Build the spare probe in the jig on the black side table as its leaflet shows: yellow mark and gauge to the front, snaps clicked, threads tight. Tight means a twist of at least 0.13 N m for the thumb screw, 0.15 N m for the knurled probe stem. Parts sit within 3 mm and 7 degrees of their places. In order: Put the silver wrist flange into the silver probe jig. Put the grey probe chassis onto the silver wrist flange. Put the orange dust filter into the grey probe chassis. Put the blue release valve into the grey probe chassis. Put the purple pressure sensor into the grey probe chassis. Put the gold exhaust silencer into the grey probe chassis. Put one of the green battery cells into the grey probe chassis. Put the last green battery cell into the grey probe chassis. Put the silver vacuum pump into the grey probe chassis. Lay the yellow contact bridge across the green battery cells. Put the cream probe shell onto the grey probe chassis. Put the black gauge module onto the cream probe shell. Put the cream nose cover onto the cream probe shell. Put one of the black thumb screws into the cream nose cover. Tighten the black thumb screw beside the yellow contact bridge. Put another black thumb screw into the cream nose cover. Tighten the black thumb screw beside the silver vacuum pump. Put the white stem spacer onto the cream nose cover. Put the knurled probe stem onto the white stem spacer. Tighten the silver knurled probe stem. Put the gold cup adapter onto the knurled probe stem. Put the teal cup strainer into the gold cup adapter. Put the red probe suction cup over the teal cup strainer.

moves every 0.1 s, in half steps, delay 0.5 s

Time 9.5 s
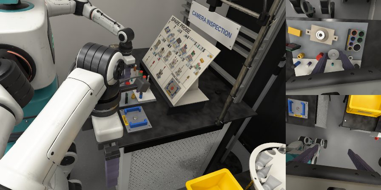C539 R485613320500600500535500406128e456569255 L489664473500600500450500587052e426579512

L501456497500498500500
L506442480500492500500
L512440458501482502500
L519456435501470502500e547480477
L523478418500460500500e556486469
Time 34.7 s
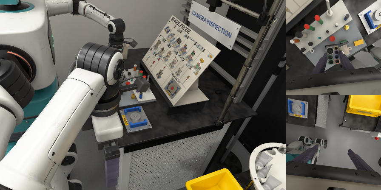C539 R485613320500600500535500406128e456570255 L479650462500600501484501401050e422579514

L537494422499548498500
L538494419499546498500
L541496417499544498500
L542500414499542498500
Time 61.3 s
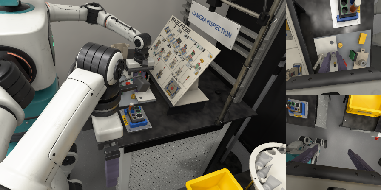C539 R485613320500600500535500406128e456570256 L508660453500600500406500466017e447582496

L498448462e516470488
L495446426500500500500
L494450405
L492456397
L493462395
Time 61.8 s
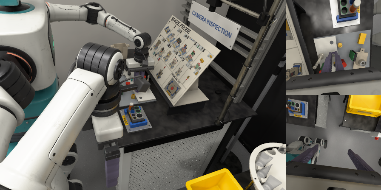C539 R485613320500600500535500406128e456570256 L507659453500600500406500466012e447582496

L492466393e542484438
L493472392e540482431
L493484395e535492430
L494512417e524506443
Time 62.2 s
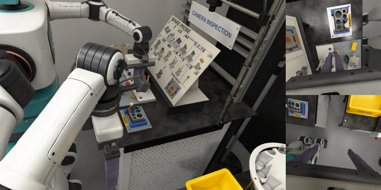C539 R485613320500600500535500406128e456570255 L506647439501600500406501466012e452576491

L495538442
L499544471
L501532490
L500518500
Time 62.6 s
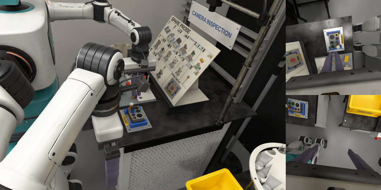C539 R485613320500600500535500406128e456570256 L504639415500600501406500466012e462573477

hold
hold
hold
hold
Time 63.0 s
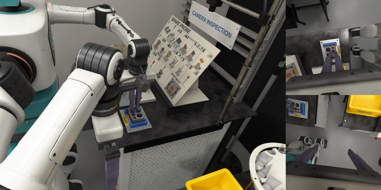C539 R485613320500600500535500406128e456571256 L503645401500600501406500466012e466575466

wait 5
L500504500
L500508500
L500510500
L500510500
L500510500
L500510500
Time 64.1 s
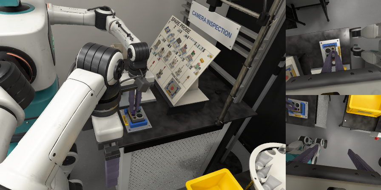C539 R485613320500600500535500406128e456571256 L503647401500600500406500466012e465577466

L500510500
L500510500
L500510500
L500512500
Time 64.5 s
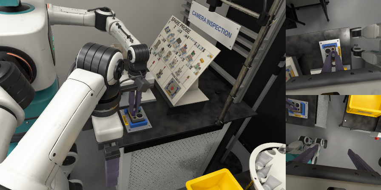C539 R485613320500600500535500406128e456571256 L503649401500600500406500466012e465578466

L500512500
L500508500
hold
hold
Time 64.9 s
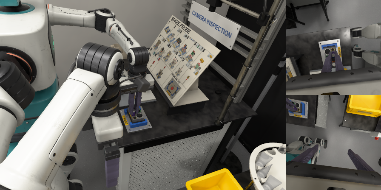C539 R485613320500600500535500406128e456571256 L503651401500600500406500466012e465579466

L500502500
L500500500500498500510
L500500500500498500509
hold
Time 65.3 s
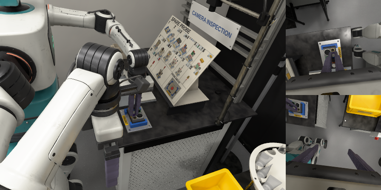C539 R485613320500600500535500406128e456571256 L503653401500600500406500466012e465580466

hold
L500496500
L500480500
L500464504
L500458528
L499458557
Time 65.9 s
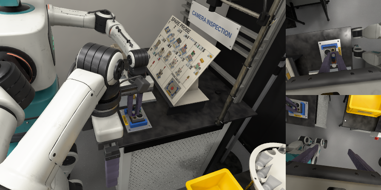C539 R485613320500600500535500406128e456571256 L503653402500600500406500465022e465580466

L498474583e474478565
L498494602
L498504606
L498506606
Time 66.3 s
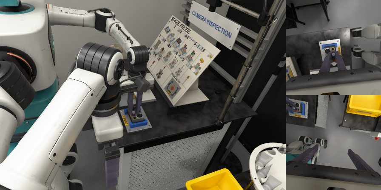C539 R485613320500600500535500406128e456571256 L503649402500600500406500465021e465578467

L498508606
L497512607
L498514606e449498554
L499518603500502500500
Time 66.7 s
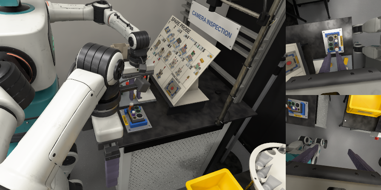C539 R485613320500600500535500406128e456571256 L503643419501600500406501465021e460574480

L500522593
L500528577
L501530544
L499526514
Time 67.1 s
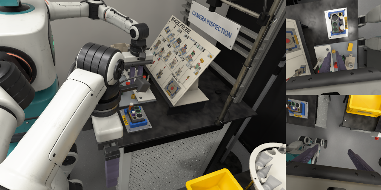C539 R485613320500600500535500406128e456571256 L503645440500600500406500465021e449576495

L500514500
hold
hold
hold
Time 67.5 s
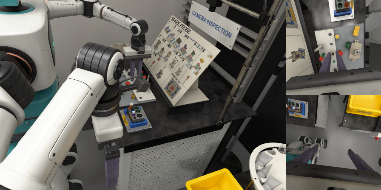C539 R485613320500600500535500406128e456571256 L503650463500600499406500466021e440577503

hold
hold
hold
L500514500
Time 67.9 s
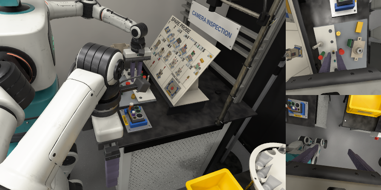C539 R485613320500600500535500406128e456571256 L503654465500600500406500466021e439579504

L500530500
L500532500
L500526500
L500516500
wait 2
L499500498500500500479
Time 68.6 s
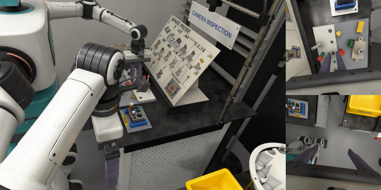C539 R485613320500600500535500406128e456571256 L503657465500600500406500466021e439580503

hold
hold
hold
hold
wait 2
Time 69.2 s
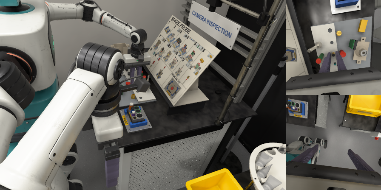C539 R485613320500600500535500406128e456571256 L503660465500600500406500466021e439582503

hold
L501478502
L500456496e502472503
L502446464
L502446429
L503454405
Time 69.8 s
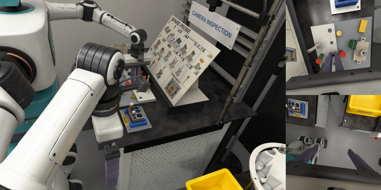C539 R485613320500600500535500406128e456571256 L503660465500600500406500466011e439582503

L503466393
L505472387
L505474387
L505478387e550488432
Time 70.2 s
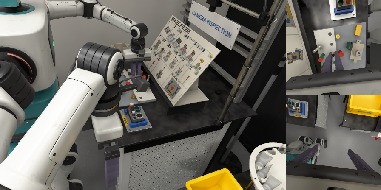C539 R485613320500600500535500406128e456571256 L503651459501600500406500466011e441578503

L505482387e549484426
L504486386
L505494387
L505512404
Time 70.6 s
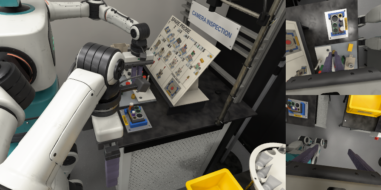C539 R485613320500600500535500406128e457571256 L504643435500600500406500466011e451575492

L502534426
L501538460
L502532487499498498500
L500518500
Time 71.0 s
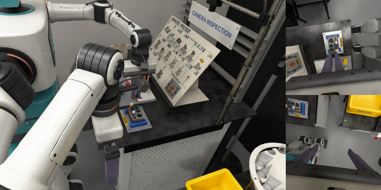C539 R485613320500600500535500406128e457571256 L504640410500600500406500466011e462573475

hold
hold
hold
hold
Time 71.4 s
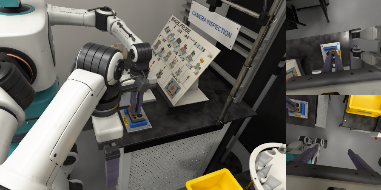C539 R485613320500600500535500406128e457571256 L505646397500600500406500466011e467576462

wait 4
L500502500
L500504500
L500508500
L500510500
L500510500
L500510500
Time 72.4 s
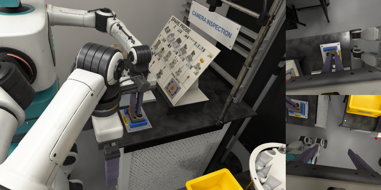C539 R485613320500600500535500406128e457571256 L505647397500600500406500465011e467577462

L500510500
L500510500
L500512500
L500512500
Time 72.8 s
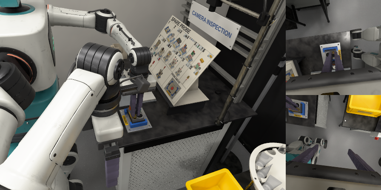C539 R485613320500600500535500406128e457571256 L505649397500600500406500465011e467578462

L500510500
L500510500
L500508500
hold
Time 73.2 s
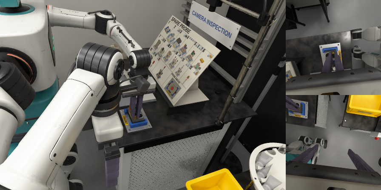C539 R485613320500600500535500406128e457571256 L505651397500600500406500465011e466579462

hold
L500502500
L500500500500500500510
L500500500500500500509
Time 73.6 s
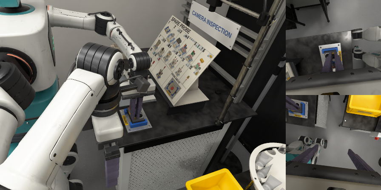C539 R485613320500600500535500406128e457571256 L505654397500600500406500465011e466581462

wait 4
L500496500
L500480500
L501460506e502472503
L502454538
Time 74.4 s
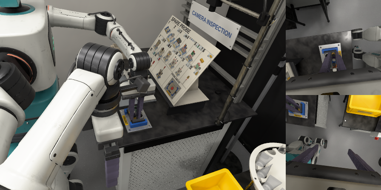C539 R485613320500600500535500406128e457571256 L505654397500600500406500465020e466581462

L503458575500500500508
L506472599
L508482610
L507488612
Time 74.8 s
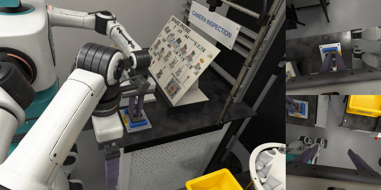C539 R485613320500600500535500406128e457571256 L505651397500600500406500465020e466580462

L507490612e462490565
L508492614e458486562
L508494614
L506494615
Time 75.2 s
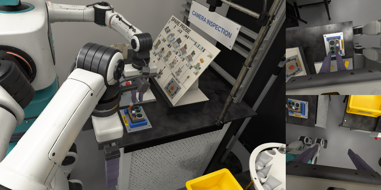C539 R485613320500600500535500406128e456570256 L506643414501600500406501465021e463575473

L505496614
L507498612
L509502611e465496531
Re497494499 L507508605e472496524
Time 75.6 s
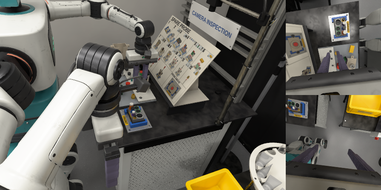C539 R485613320500600500535500406128e456571256 L508641437501600500406500465028e454573489

L506514592e478500518
L502522555
L501522518
L501516502
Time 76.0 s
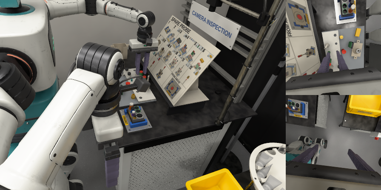C539 R485613320500600500535500406128e457571256 L510640465500600499406500465028e444573500

L500506500
hold
hold
L500500500500502500500
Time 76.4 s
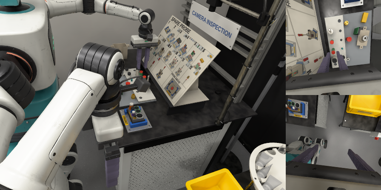C539 R485613320500600500535500406128e456571256 L511643481500600499406500465028e440573504

hold
hold
L500516500
L500532500
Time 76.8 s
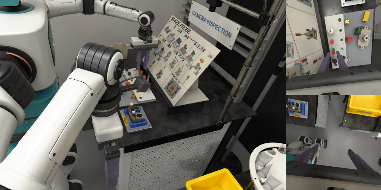C539 R485613320500600500535500406128e456571256 L511645481500600500406500465028e440574504

L500536500
L502530499
L500518500
L500506500
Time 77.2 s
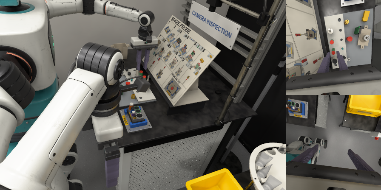C539 R485613320500600500535500406128e456571256 L511645481501600500406500466028e440574504

hold
L500500500500500500480
hold
hold
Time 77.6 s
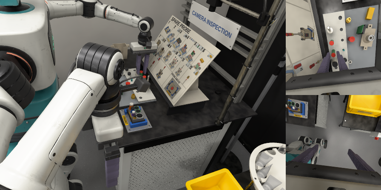C539 R485613320500600500535500406128e456571256 L511652481500600500406500466028e440577503

hold
hold
hold
hold
hold
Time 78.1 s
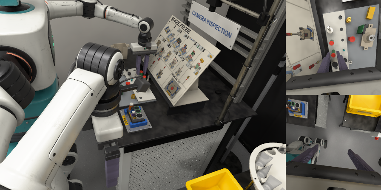C539 R485613320500600500535500406128e456571256 L511653481500600500406500466026e440578503

L499480498
L500456496
L501428486
L498412469
Re501500502 L496418439e518458487
L496434416
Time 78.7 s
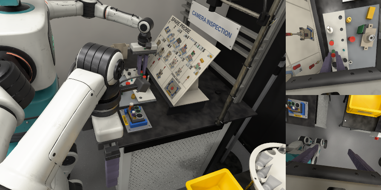C539 R485613320500600500535500406128e456571256 L511652481500600500406500466017e440578503

L495454403
L494470394
L494482389
L493492388e542490454
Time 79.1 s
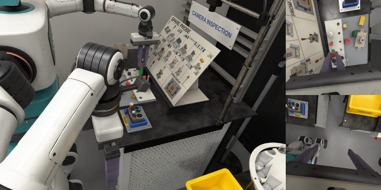C539 R485613320500600500535500406128e456571256 L511636476501600500406501466017e440572504

L494498389e543492448
L494504389e541496445
L494512389
L494522396
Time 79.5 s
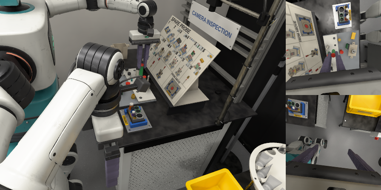C539 R485613320500600500535500406128e456571256 L510627454500600500406501466017e447567497

L496542420
L498558450
L498550478
L500534493
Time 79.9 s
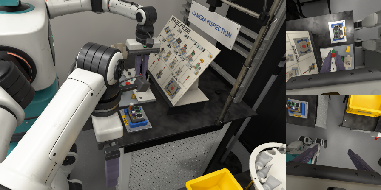C539 R485613320500600500535500406128e456571256 L508627429500600500406500466017e456565486

L500516500500500500500
L500504500
hold
hold
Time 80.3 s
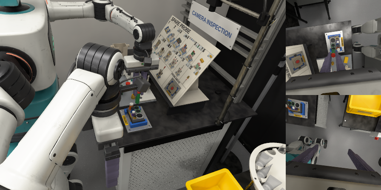C539 R485613320500600500535500406128e456571256 L507637413500600500406500466017e462570475

hold
hold
hold
hold
hold
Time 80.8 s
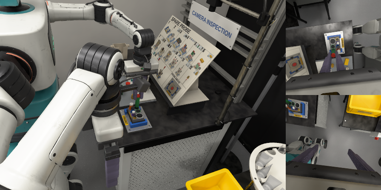C539 R485613320500600500535500406128e456571256 L507640413500600500406500466017e463572474

L500502500
L500506500
L500510500
L500510500
L500510500
L500510500
L500510500
L500510500
L500510500
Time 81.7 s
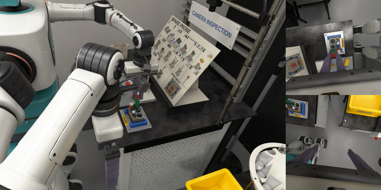C539 R485613320500600500535500406128e456571256 L507641413500600500406500466017e463573474

L500508500
L500508500
L500510500
L500508500
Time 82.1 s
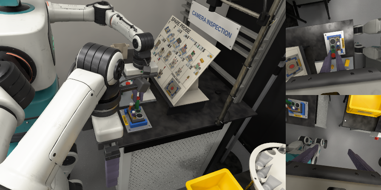C539 R485613320500600500535500406128e456571256 L507643413500600500406500466017e463574474

L500500500
hold
hold
hold
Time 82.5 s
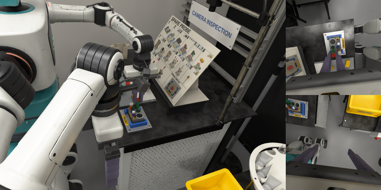C539 R485613320500600500535500406128e456571256 L507646413500600500406500466017e463575474

hold
hold
L500500500500500500510
L500500500500500500509
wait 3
L500486500
L500464500
L504454526
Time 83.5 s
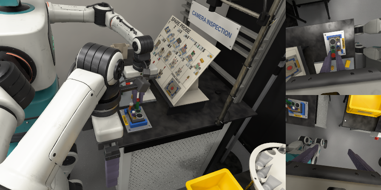C539 R485613320500600500535500406128e456571256 L507646413500600500406500466025e463575474

L508456563
L514468592
L516484607500500500503
L516494612
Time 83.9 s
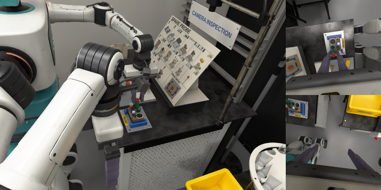C539 R485613320500600500535500406128e456571256 L507643413500600500406500466026e463575474

L517500614e464496549
L517506614e467494543
L516510612
L514522601
